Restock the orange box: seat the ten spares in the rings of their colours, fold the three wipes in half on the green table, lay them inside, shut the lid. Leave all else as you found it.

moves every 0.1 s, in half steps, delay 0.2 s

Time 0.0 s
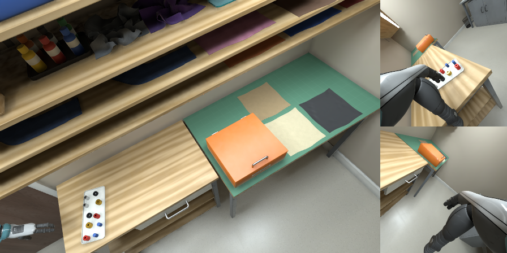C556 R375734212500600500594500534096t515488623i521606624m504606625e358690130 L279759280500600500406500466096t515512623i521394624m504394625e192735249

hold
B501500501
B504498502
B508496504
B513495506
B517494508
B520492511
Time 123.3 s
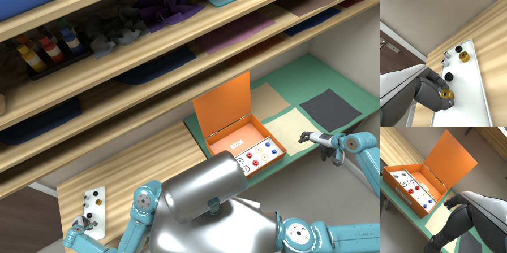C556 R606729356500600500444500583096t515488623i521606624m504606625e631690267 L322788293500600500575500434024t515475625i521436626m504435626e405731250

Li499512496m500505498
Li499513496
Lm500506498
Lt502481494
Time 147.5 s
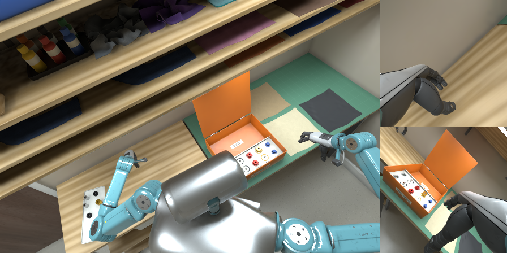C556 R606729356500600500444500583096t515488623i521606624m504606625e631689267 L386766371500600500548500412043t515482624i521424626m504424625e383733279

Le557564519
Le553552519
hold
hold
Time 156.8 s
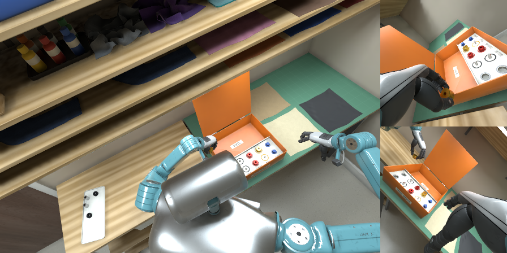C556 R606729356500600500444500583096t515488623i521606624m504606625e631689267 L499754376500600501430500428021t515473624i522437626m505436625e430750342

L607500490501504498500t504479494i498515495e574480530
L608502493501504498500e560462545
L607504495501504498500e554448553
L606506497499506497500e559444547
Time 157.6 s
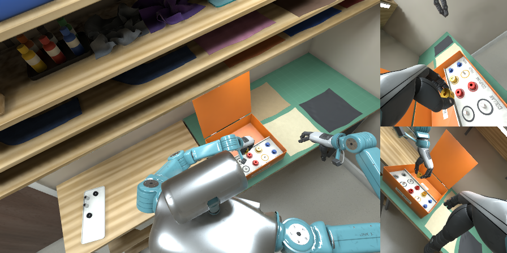C556 R606729356500600500444500583096t515488623i521606624m504606625e631689267 L544755372499600500424500435021t517473624i521437626m505436625e461736355

L581534498e551454509
L558546500e532466507
L530548499e513480506
L509540500e498490508
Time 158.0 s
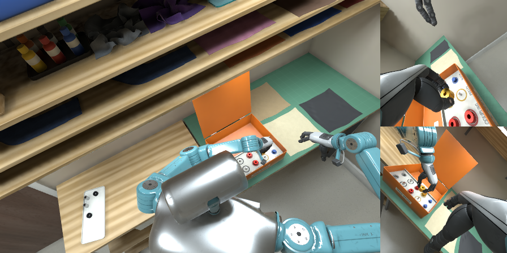C556 R606729356500600500444500583096t515488623i521606624m504606625e631689267 L563761371499600501422500437021t517473624i521437626m505436625e474727356

L499522502e495496506
L499508502
Lt501479494
hold
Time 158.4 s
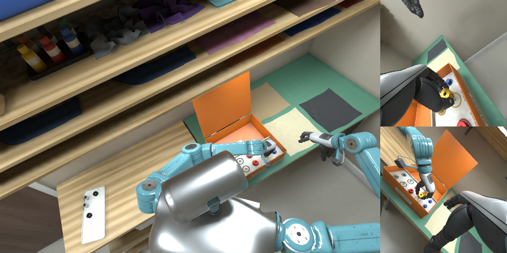C556 R606729356500600500444500583096t515488623i521606624m504606625e631689267 L566767371500600501422500437021t517473624i521437626m505436625e473726357

hold
L499502502
L498504504e496494507
L498508504e496490509
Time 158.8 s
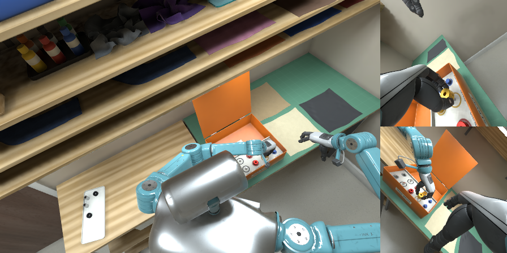C556 R606729356500600500444500583096t515488623i521606624m504606625e631689267 L566768371500600501422500437021t516473624i521437626m505436625e473726357

L499508502e498490508
L500508500e499490506
L500508500e499492506
L500508500e499492506
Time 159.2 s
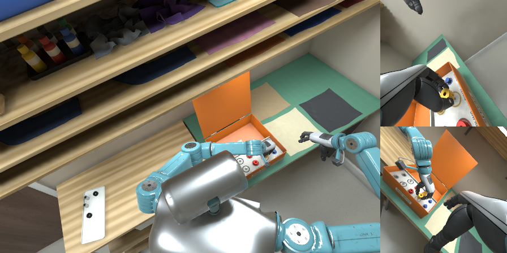C556 R606729356500600500444500583096t515488623i521606624m504606625e631689267 L565769372500600501422500437021t516473624i521437626m505436625e473724359

L498510499e499492506
L500508500e500490504
L500510500e500490504
L500510500e500492504
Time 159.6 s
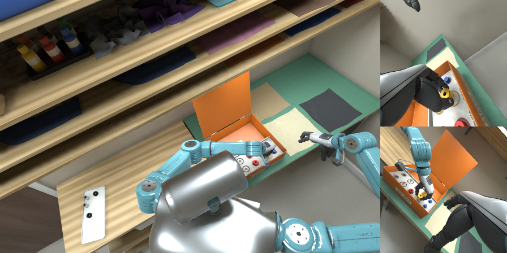C556 R606729356500600500444500583096t515488623i521606624m504606625e631689267 L565771372500600501422501437021t516473624i521437626m505436625e473722360

L500510500e500492504
L500508500e501494503
L500508500
L500510500
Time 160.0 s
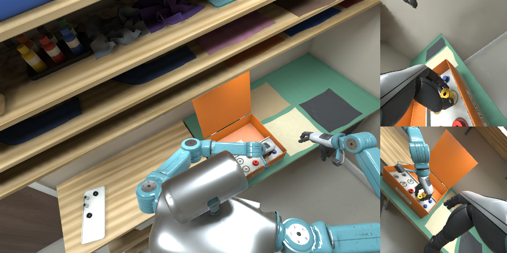C556 R606729356500600500444500583096t515488623i521606624m504606625e631689267 L565773372500600500422500437021t516473624i521437626m505436625e473721361

L500510500
L500506500
hold
L500502500
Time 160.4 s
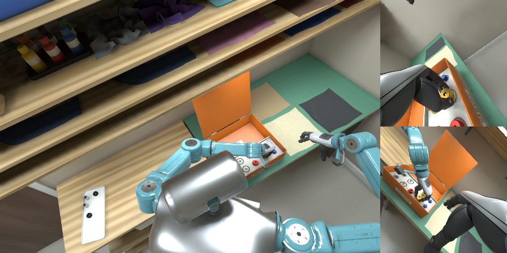C556 R606729356500600500444500583096t515488623i521606624m504606625e631689267 L565775372500600500422500437021t516473624i521437626m505436625e473721360

hold
hold
Lt501484496i499512496m500505498
Lt500495499i500504499m500502499
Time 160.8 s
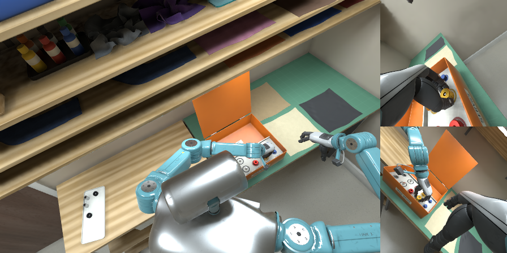C556 R606729356500600500444500583096t515488623i521606624m504606625e631689267 L565775372500600501422501437021t516473624i521437626m505436625e473722360

Lt500501500i500499500m500499500
Lt500501500i500498500m500498500
Lt500501500i500498500m500498500
Lt500502500i500498500m500498500
Lt500505500i500493500m500495500
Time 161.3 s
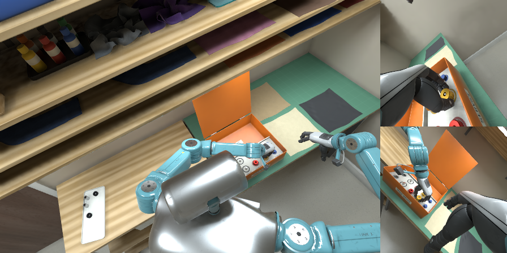C556 R606729356500600500444500583096t515488623i521606624m504606625e631689267 L565775372500600500422501437025t515475625i521435626m504435625e473722360

Lt500506500i500492500m500494500
Lt500503500i500494499m500495500
hold
Lt500499500
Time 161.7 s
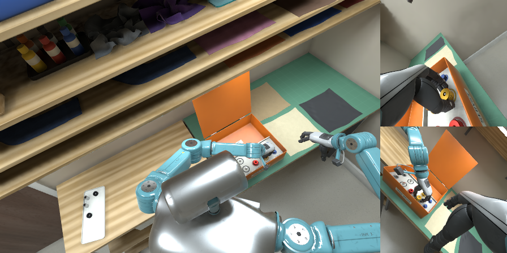C556 R606729356500600500444500583096t515488623i521606624m504606625e631689267 L565775372500600500422500437035t515479625i521429626m504430625e473722360

hold
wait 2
L500480500t500497500m500501500
L497456501t500493499i500503500m500502500
L486432502t500498500i500501500m500501500e487462527
